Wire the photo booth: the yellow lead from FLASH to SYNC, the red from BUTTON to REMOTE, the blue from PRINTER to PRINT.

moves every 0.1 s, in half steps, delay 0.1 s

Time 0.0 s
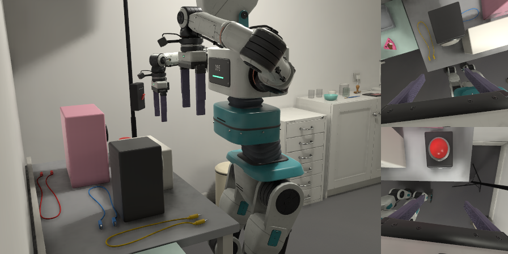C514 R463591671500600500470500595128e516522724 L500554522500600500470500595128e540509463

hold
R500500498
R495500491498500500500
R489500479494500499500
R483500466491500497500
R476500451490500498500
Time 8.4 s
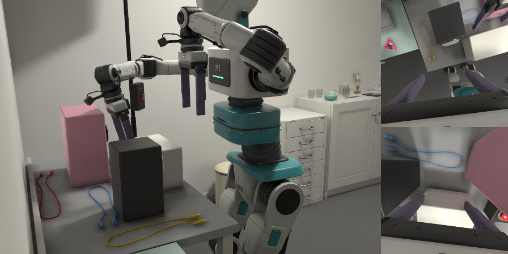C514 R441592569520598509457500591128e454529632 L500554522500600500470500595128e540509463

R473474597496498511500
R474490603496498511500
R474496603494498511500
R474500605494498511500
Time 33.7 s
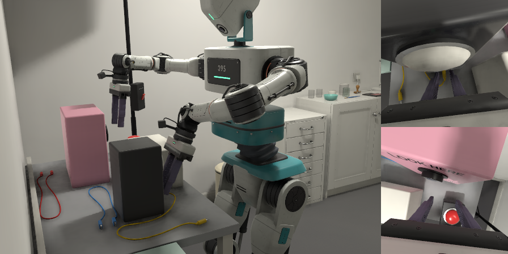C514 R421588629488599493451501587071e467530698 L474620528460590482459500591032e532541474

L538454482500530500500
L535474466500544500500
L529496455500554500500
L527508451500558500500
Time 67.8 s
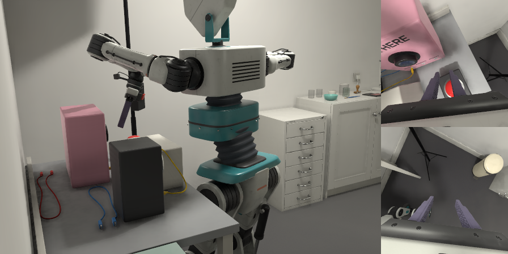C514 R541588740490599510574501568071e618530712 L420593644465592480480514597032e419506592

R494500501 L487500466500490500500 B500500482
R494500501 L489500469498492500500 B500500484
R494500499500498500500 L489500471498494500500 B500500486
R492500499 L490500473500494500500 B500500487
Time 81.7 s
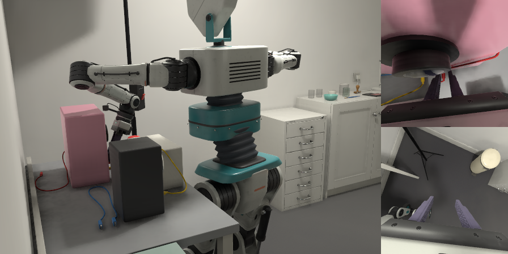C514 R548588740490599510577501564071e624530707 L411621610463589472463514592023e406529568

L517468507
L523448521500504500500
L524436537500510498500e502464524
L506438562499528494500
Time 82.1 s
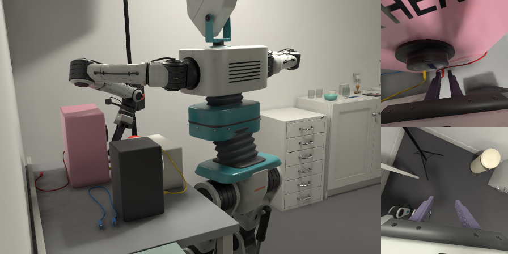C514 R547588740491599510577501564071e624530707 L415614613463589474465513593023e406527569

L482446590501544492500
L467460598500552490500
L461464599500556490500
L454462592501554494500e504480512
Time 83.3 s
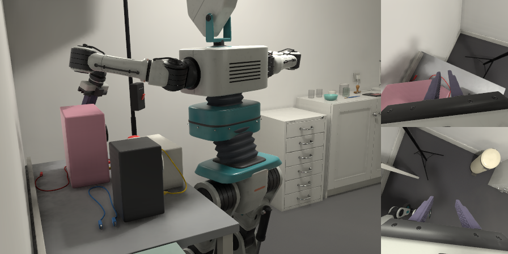C514 R548588740490599510577501564071e624530707 L376583651460591513555512583023e408516569

L417480450495544483500e502504461
L424486441489546479500
L427492434487548480500
L434508429485544482500
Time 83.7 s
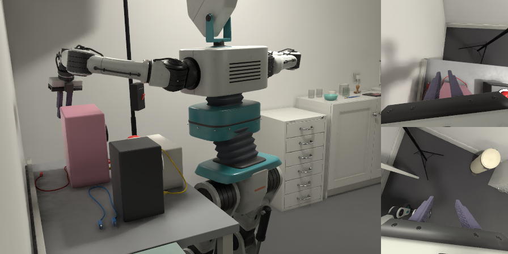C514 R548587740490599510577501564071e624530707 L358579639479596519580505560023e408517560

L442524424486538488500
L454538428491528493500
L468548436494518499500
L479556445
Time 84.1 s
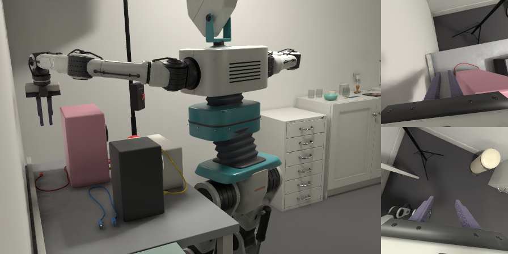C514 R548587740490599510577501564071e624530707 L347585624493599515593501537023e407521563

L486564452501502506500e503520455
L495568454503498508500e507516444
L501570457505494507500
L504570463505492509500
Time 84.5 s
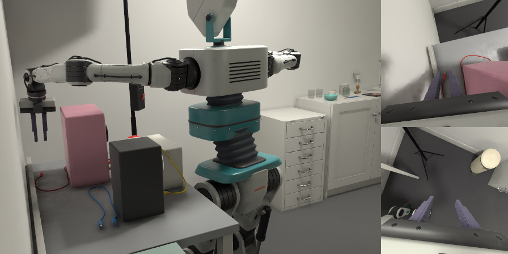C514 R548588740490599510577501564071e624530707 L344599613489598516593504537023e408525555

L505568465505492509500
L504556471505494505500
L503540477505496503500
L502522488503498504500
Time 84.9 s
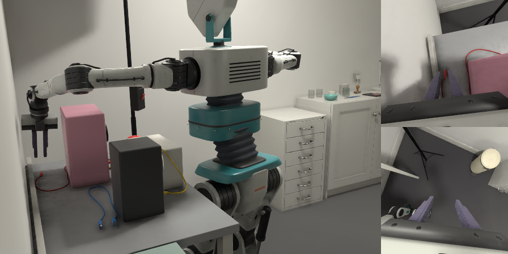C514 R548587740490599510577501564071e624530707 L345613606483597519591508541023e410530544

L501510494500498502500
L500504498
hold
hold
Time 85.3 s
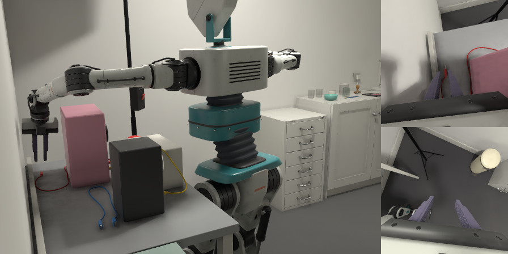C514 R548587740490599510577501564071e624530707 L345615604482596519590509543023e411531542

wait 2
L498518500
L496538499
L496550499
L496550499502500500500
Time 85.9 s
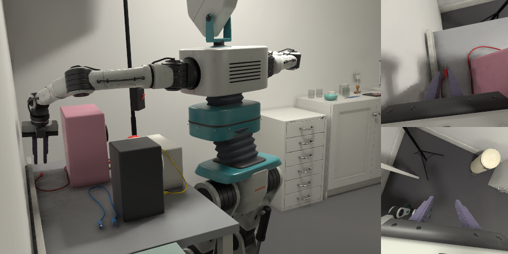C514 R548587740490599510577501564071e624530707 L345619604482596519590509543023e411532543

L498544498
L500536500
L500524500
L500512500
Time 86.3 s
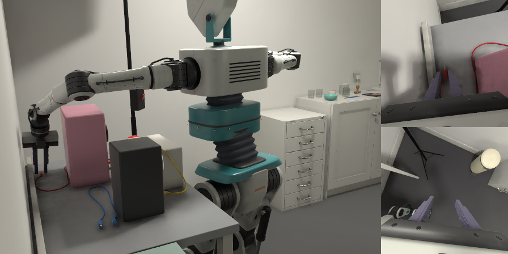C514 R548587740490599510577501564071e624530707 L344629604482596520590508543023e410535546

hold
L500500500
L500500500500500500477
hold
hold
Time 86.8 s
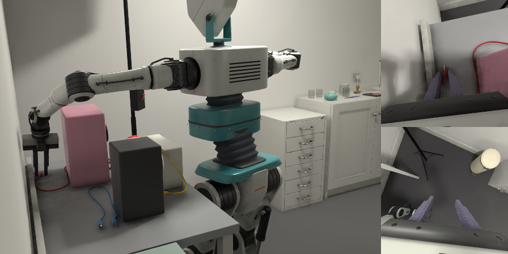C514 R548587740490599510577501564071e624530707 L344631604482596520590508543023e410536546

hold
hold
hold
hold
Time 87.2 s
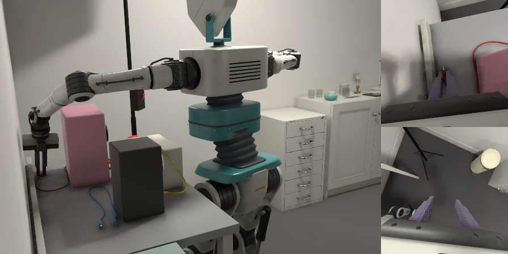C514 R548587740490599510577501564071e624530707 L344631604482596520590508543011e410536547

hold
R481500495496500501482 L500480502
R456502491492502501465 L503458504e500480490
R427504483486502504500 L505436505499500496500
R406506478483502505460e427494540 L506420511499500494500
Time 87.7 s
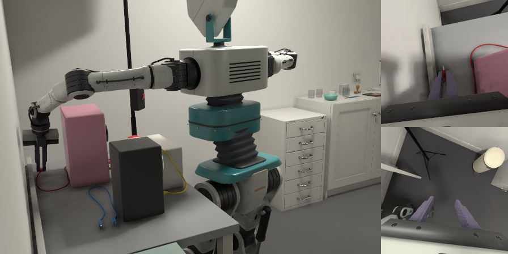C514 R541588739490599506578504563058e620530710 L345625605482596520590508543011e410534545

R395504476481502505470e413494542 L505408517499500492500
R393504474481502505471e412498536 L506402525500500490500e497484509
R393506474481502507500e411502528 L507400531500500488500e496474525
R391504477481502507500 L508404535500500488500
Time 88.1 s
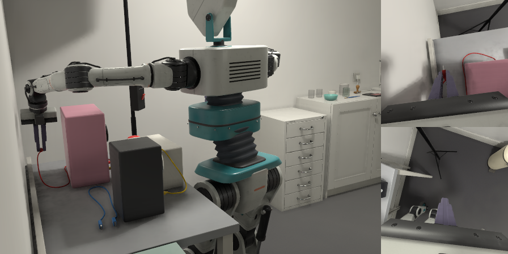C514 R518589733486599491578516560000e602529719 L346604609488597520590502543011e410529545

R393502476483500507500 L510408551499500492500
R393504474483500509500 L514428567497498496500
R393504476481500509500 L517454584498496502500
R393504476481500507500 L521480596497496509500
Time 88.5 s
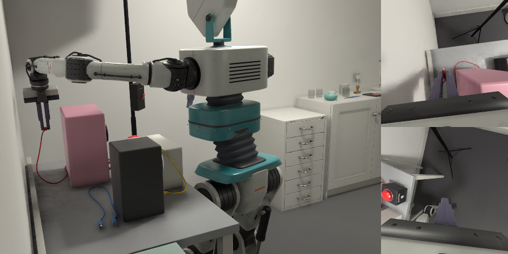C514 R494590728481596477577529557000e581531723 L349586622492598520590498544011e408522555

R397502478483500507500 L531500596496494513500
R406502478485500508500 L544512588494490515500e499486543
R429502485489500508500 L562514571492486513500e501484534
R452500491495500505500 L580512556492482511500e501482534
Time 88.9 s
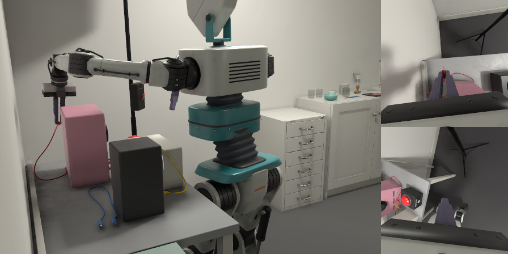C514 R472590723477591464576540552000e559534721 L357586642482597514587509549011e407519566

R473500496496500503500 L593512536489478508500e503482532
R486500498 L598512521487474506500e505484532
L601512511486472504500e506484540
L604514504486474502500
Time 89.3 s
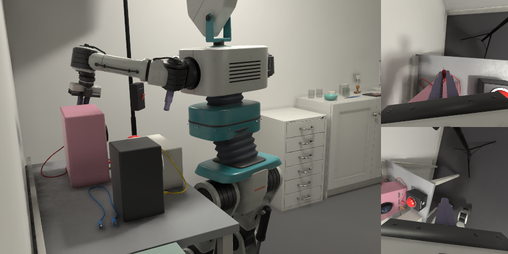C514 R467591722476589462575542551000e552535719 L378589649473596502576520562011e408516573

L602518492486474502500
R500500500 L600526478488474502500
L591534463492478503500
L581542447494482503500e497506496
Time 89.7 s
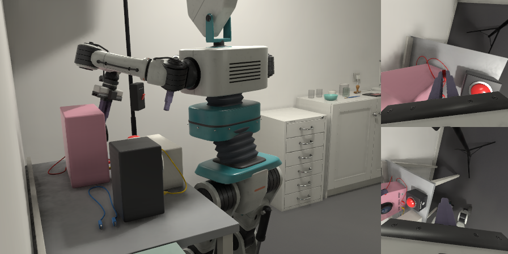C514 R467590722476589462575542551000e552535719 L400593646471595488562528573011e409514581

L564548433496484501500e495508481
L553552425500488500500e492516463
L551554425502490502500e492522459
L556550431504488501500e492524465
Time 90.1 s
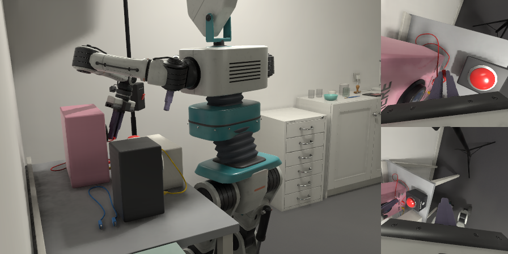C514 R467591722476589462575542551000e552535719 L414604631470594484553530579011e408516577

L567542449506486499500e496520485
R500500500 L579534472508484497500e497516509
L585524497509482495500e501514534
L586512517511480494500e503512548
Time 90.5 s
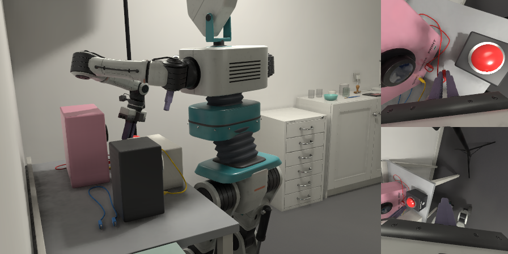C514 R467590722476589462575542551000e552534719 L430613622472595486544526586011e407521574

L584504529511480494500e507510560
L581500538511480494500e512506567
L579498540513482494500e514504563
L573498539513484494500e517506558
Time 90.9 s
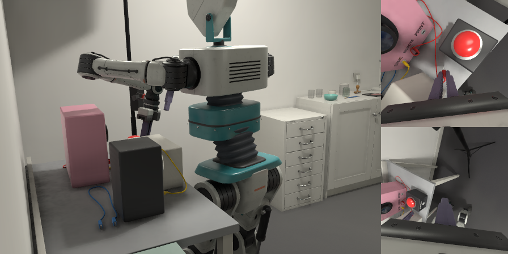C514 R467590722476589462575542551000e552534719 L448614628477597490531517594011e409522587

L560498531509486495500
L542498524508490497500
L525498514506494499500
L511500506
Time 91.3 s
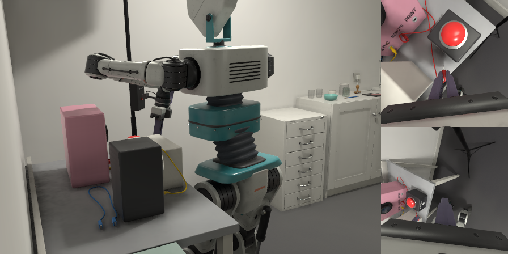C514 R467590722476589462575542551000e552535719 L460613635481598495523509597011e413524598

L505500503
L502500502500500498500
L500500500
hold
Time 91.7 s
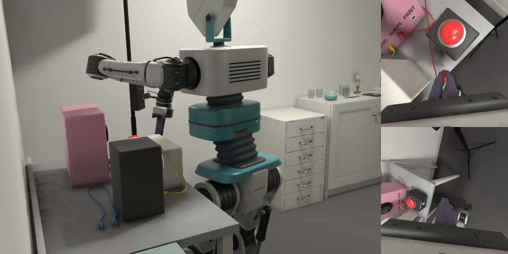C514 R467590722476589462575542551000e552535719 L461613635481598496522509597011e413524600

hold
L500500502 B500500501
R498500498 B500500503
R495500497 L501500504 B499500505
R493500495 L501500504 B499500507
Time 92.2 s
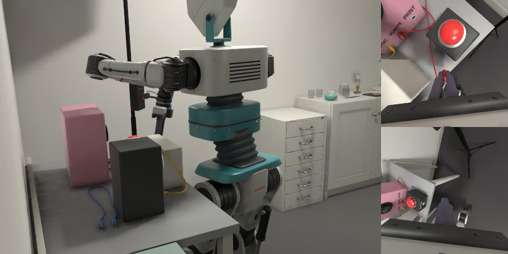C514 R466590722476589462575542552000e551535719 L461613635482598495522509597011e413524599

R493500495500498500500 L501500506500502500500 B499500509
R491500495 L502500510500504500500 B499500511
R491500495500498500500 L502500512500504500500 B499500513
R493500495 L504500514500504500500 B498500514
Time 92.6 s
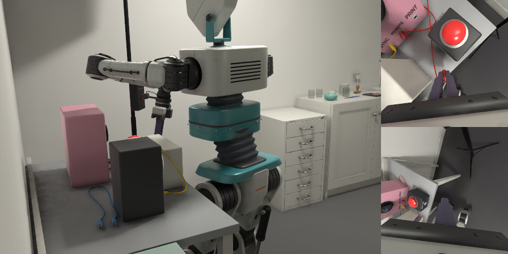C514 R461590718478589461573542554000e547535718 L460613634482598495521509597011e414524597

R493500497500498502500 L505500517500506500500 B498500515
R495500497 L505498519500506500500 B498500517
R495500495500498500500 L505500519500506500500 B498500519
R493500495 L505500519500506500500 B498500520
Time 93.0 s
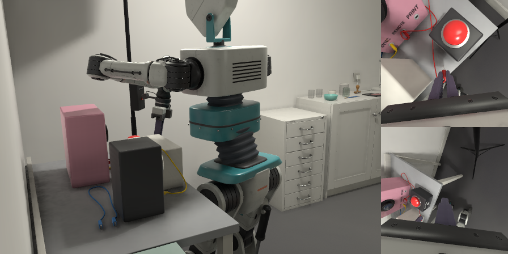C514 R455590713479589460569543559000e540535717 L460613633482598495520509598011e416524593

R493500495 L505500521502506500500 B497500521
L506500525502508500500 B497500522
R498500498 L508500527500508500500 B497500522
R498500498 L508500527500508500500 B498500523
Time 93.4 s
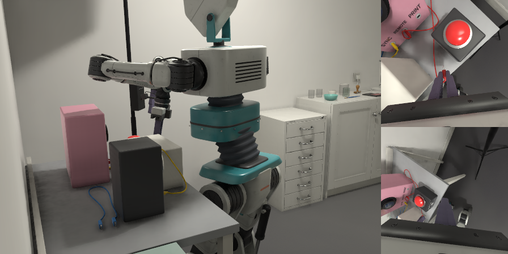C514 R447590705483589458565542563000e532535715 L459613632482598495519508598011e418525588

R498500498500498500500 L507500529500510500500 B498500523
L507500529500510500500 B497500524
L509500529500508500500 B497500524
L509500529502508500500e512494524 B497500523
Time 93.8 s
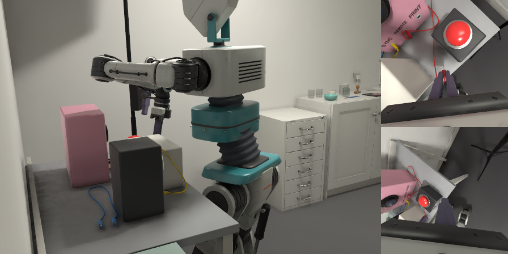C514 R440591697486589457559542568000e523534713 L459613632482598494518509598011e422525584

L509500529502510500500e512494524 B497500523
L509500529500510500500 B498500522
L509498529500510500500 B498500522
R501500504 L508500527500508500500 B498500521
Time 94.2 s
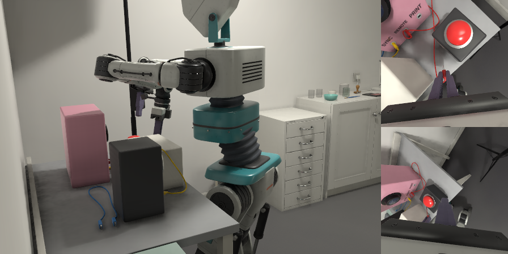C514 R434590689489589456554542573000e516535711 L459613632481598495518509598011e426525580

R503500504500502500500 L508500527500508500500 B497500520
R505500503 L508500525500508500500 B498500518
R505500503 L508500525502508500500 B498500517
R503500506 L506500523502508500500 B498500516
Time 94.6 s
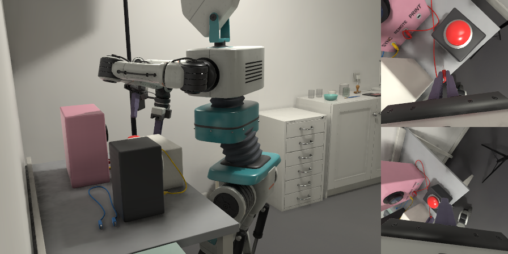C514 R430590682491589456550542575000e510535709 L460613632482598494519509598011e430525578

R503500506500502500500 L505500521500508500500 B498500514
R505500505 L507500519500506500500 B499500512
R505500507 L507500519500506500500 B499500511
R503500506500502500500 L504500515 B499500509
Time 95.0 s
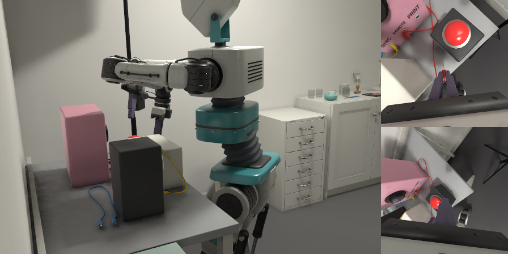C514 R427590678493589456548542577000e507535708 L460613633482598495520509598011e433526576

R505500505 L504500512500504500500 B499500507
R505500507 L506500511 B499500505
R505500509500502500500 L504500510500502500500
R505500507 L501498508500502500500
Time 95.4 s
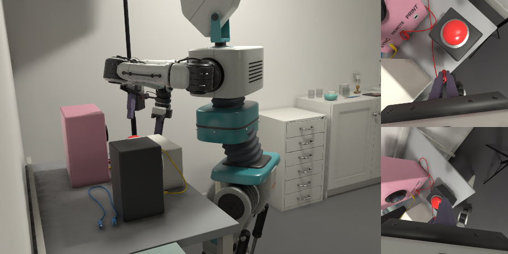C514 R426590676494589456547542578000e506535708 L460613634482598495520509597011e435526576

R505500505500502500500 L503498506
R503500504 L502500502500502500500
hold
L500500500
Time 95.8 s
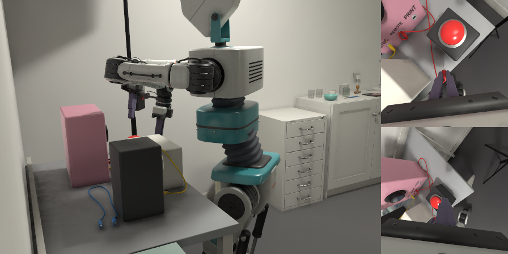C514 R427590678493589456548542577000e507535710 L461613635482598495522509597011e435526577

hold
hold
R494504485498500500500 L503500506504492501500
R487510468496498499500 L508502513508480501500
R477518443492498499500 L514502522515468504500
